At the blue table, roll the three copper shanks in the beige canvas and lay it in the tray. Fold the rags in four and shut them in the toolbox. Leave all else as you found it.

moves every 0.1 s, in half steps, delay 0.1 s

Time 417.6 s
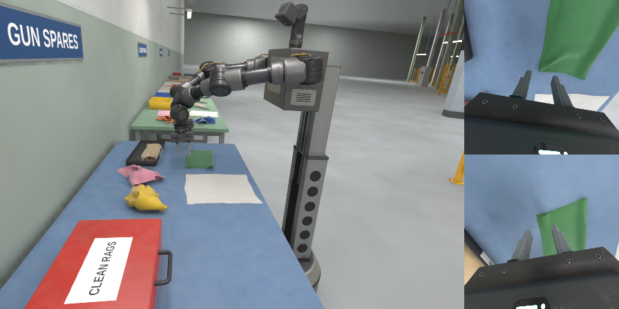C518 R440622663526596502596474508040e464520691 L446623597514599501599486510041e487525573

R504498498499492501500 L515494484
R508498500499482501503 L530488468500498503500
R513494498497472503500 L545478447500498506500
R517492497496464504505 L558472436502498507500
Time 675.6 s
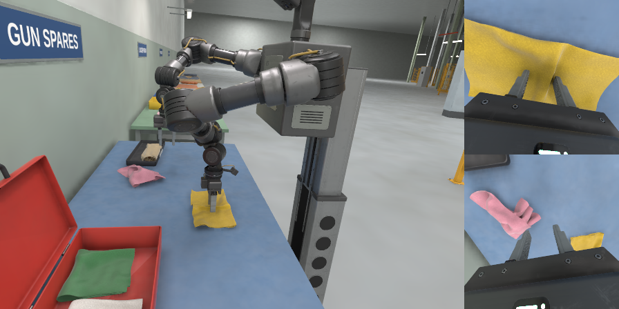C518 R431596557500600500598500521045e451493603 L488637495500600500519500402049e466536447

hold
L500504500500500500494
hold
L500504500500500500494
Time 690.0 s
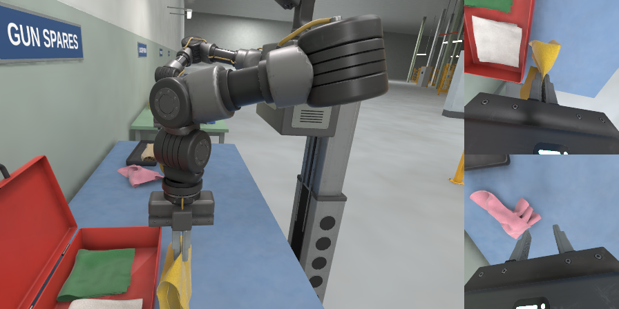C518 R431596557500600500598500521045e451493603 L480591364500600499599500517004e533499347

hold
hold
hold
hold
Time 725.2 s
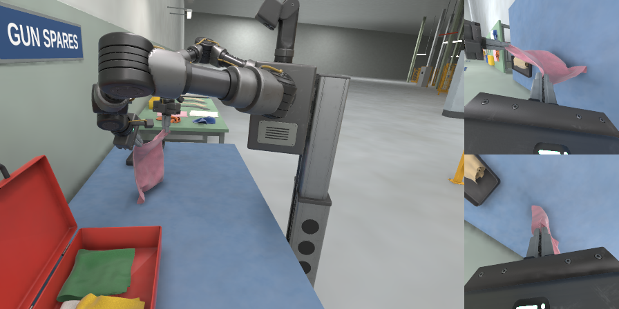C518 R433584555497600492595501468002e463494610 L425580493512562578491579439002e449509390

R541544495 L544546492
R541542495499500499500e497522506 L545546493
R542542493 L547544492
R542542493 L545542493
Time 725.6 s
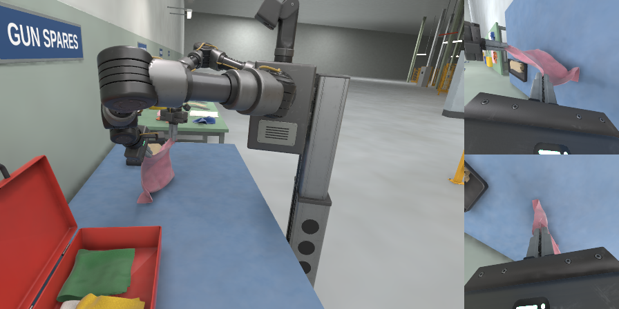C518 R440592553497600492595500468002e462498612 L432588492512562578491579439002e450514387

R544542495 L545544493e511544483
R541542495 L545544493
R542542493500504500500 L545544493
R542542493500506500500 L545544493
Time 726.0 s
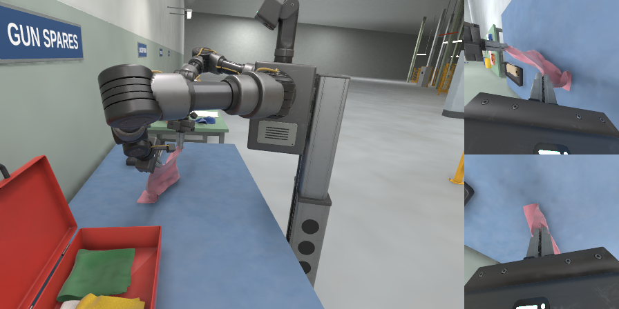C518 R449601552497600492594500467002e461505612 L442598490512562578491579439002e452522384

R544542495500508500500 L545544493
R544542495500510500500 L544544492
R542542493500510500500 L547544492
R542542493500510500500 L547544492
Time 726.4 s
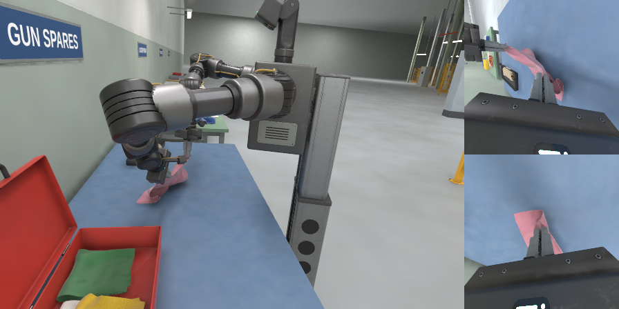C518 R458609551496600492592500461002e460512611 L451606489512562578491579439002e454528383

R542540493500510500500 L545544493e515544490
R545540493500510500500 L548544493e517546491
R545540493500510500500 L548542493
R545540493500508500500e491536480 L547542492
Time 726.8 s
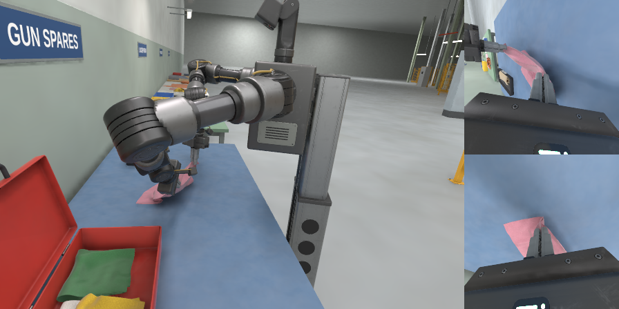C518 R466617550496600492589500455002e458519608 L460615487512562578491579439002e457537381

R545540493500508500500e491538480 L547540492
R544542495501510499500e492540476 L548542493
R545540493500512500500 L548540493
R547540495500510500500 L549542492e524544492
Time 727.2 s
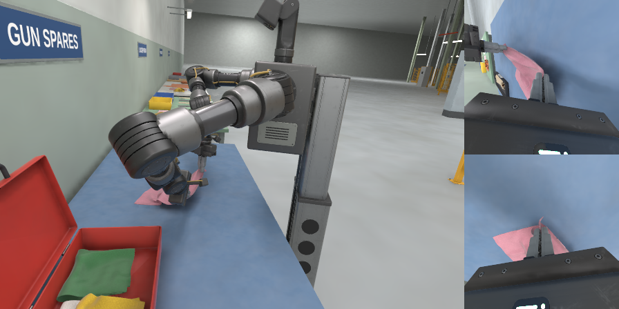C518 R475625548495600493586500449002e456527604 L469623486512562578491579439002e460543380

R548538493500510500500 L551538490e531546485
R548536493500510500500 L552534492e531544488
R552532492500510500500 L552532492
R551530493500510500500 L552530492
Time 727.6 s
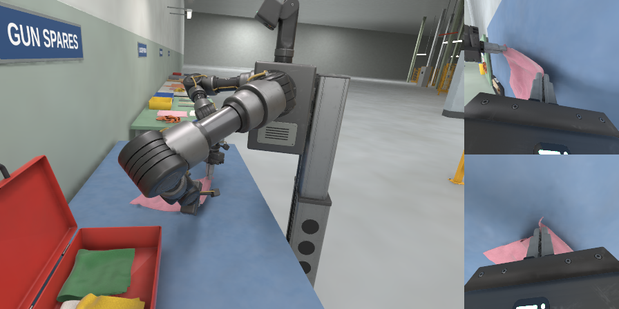C518 R483632547495600493583500444002e456537599 L478629484512562578491579439002e465552378

R542524493500508500500 L545522493
R532518495500506500500 L534514496
R518508498 L517508497
R506502500500502500500
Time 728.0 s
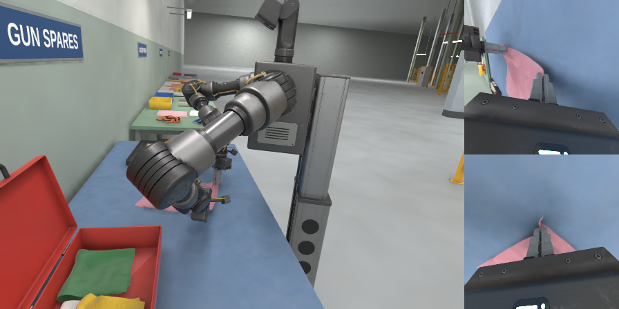C518 R490635546494600493581500441002e456543593 L485633483512562578491579439002e468555377

hold
hold
hold
R500502500500500500511 L500500500500500500510
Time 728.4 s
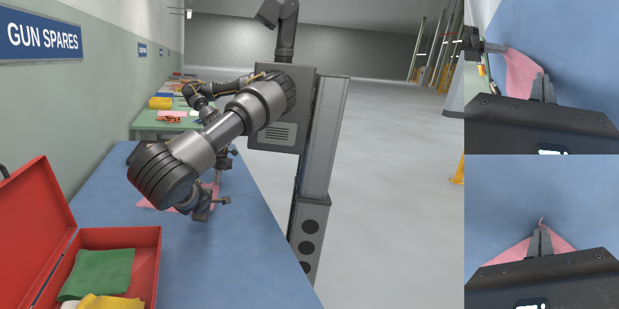C518 R490635546495600493580500440002e456542593 L485633483512562578491579439002e468555377

R500504500500500500536 L501498496500500500522
R501502501 L498494482
R501496501500500500525 L496490469500500500522
R500488500500498500500 L489484468494492497500
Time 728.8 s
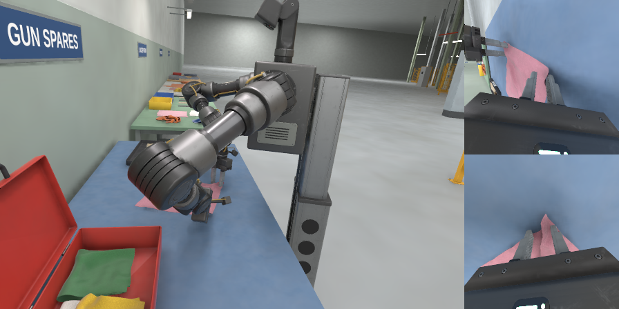C518 R490635546495600493580500440046e456543594 L484632479512562578491579439028e470553374

R499482499501494499500 L485478478490482493500
R494474500501490499500 L483472489487474490500
R490466502501490499500 L482470496484470488505
R487464502501490499500 L480470500483468486500
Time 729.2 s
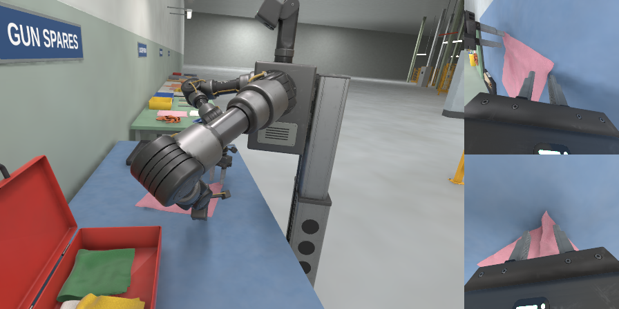C518 R489631546496600494583500445046e455538593 L481627477504567574505574432033e472549371

R486464503503490500500 L480472503481468488500e475480512
R486470503503488500500 L479476502481468488500e468480519
R484476502501488499500 L479482502481468488503e460480525
R483484503501488499500 L480488503481468485500
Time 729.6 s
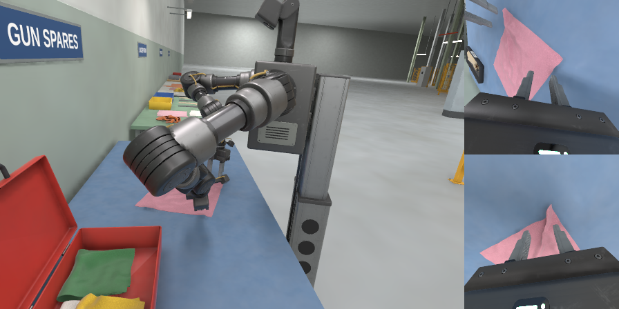C518 R486625547497600495587500451046e454530594 L477622477495576565527563427036e467545374

R483486503501490499500 L480488506481468485500
R482486502501490501500 L478490506483466486500
R480486503503490500500 L478490506481466488500
R480486503501488499500 L478492506483466486500e423456584
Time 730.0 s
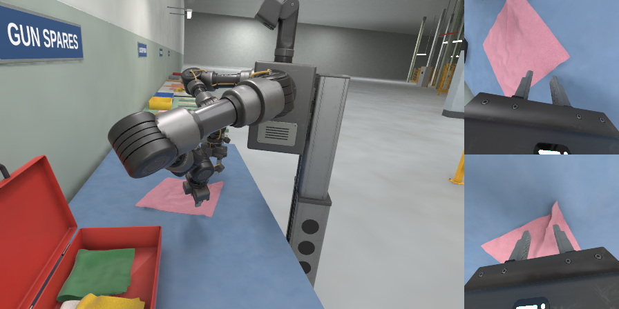C518 R483622547497600496591501458046e454527595 L473620478489584553548551429036e455540384

R480488503501488499500 L478490509481468485504e419448599
R479488505500490500500 L476492510481468485500e429448609
R479488505503490500500 L475492512480468486505e428440619
R477490503501490499500 L475494512481466488500e438432629
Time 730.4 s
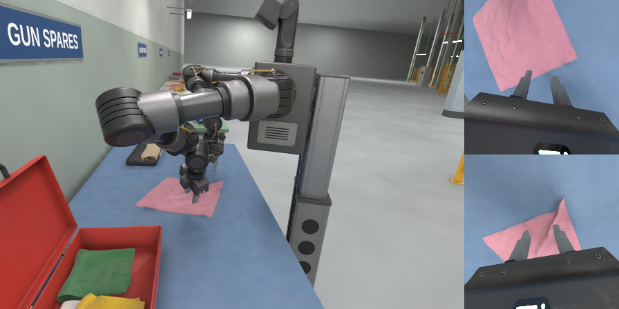C518 R479619548498600497593501464046e454523598 L468618480488591541567538436041e441530404

R477490503501488499500 L475494512480466486500e450436624
R475492503501488499500 L476492513480466486500e467446612
R475492503503488500500 L476492516480466486500e478460595
R473492502503490500500 L476494516481466488500e485460585
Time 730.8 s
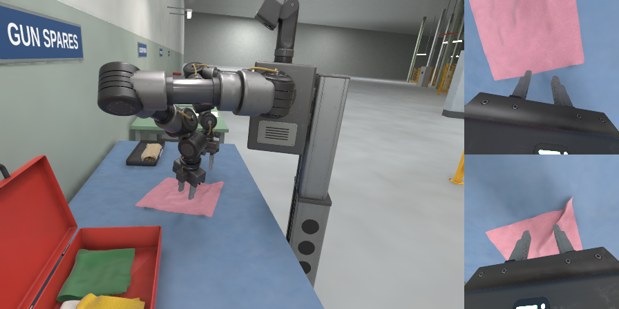C518 R474618549499600498596500472046e455521600 L464617483488596526583524449041e433520425

R473492502503490500500 L475496518483466486504e490456577
R472494503500490500500 L474496519483466486500e494460569
R472496506500488500500 L474496522483466486505e499466565
R469496506501488499500 L474496522483468486500e501476557
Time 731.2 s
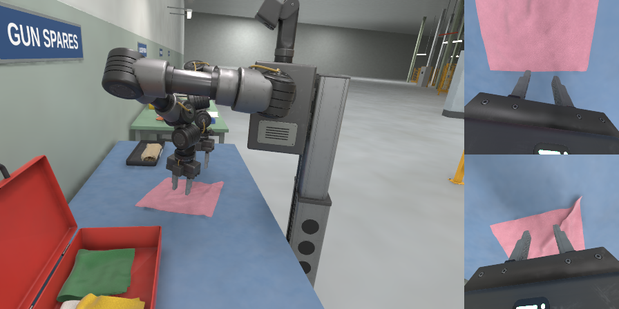C518 R468617549500600499598500480046e456519602 L458616487494599510595509470046e432512439

R469498506503490500500 L474498522483470486500
R475498503503492500500e500490497 L478498517486474489500
R482500502e500492497 L486498514490482493500
R492500500500496500500 L493500507494490497500
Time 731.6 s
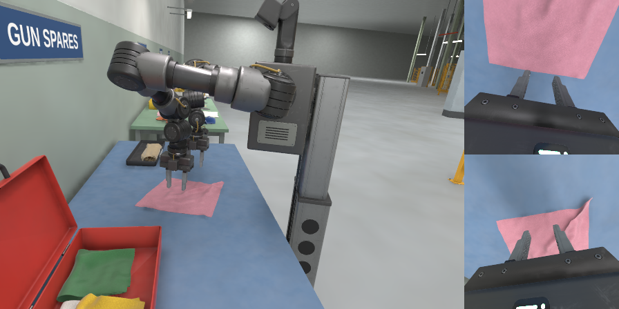C518 R463616550500600500599500485046e456517602 L454616490499600501599501484046e432509446

hold
L500500500
hold
R499500499
hold
